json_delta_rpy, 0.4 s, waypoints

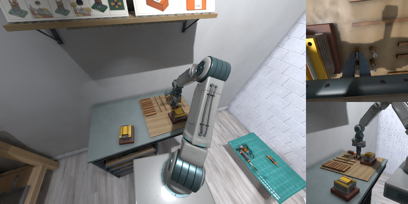R 563 -145 69, 0 0 -100, 99 13 0, 8. Base. Camera 3 136 748, 67 -11 -73, -17 -99 0

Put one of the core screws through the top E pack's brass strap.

{"arm": {"position": {"x": -2.4, "y": 1.3, "z": 25.2}, "grip": 0.06}}
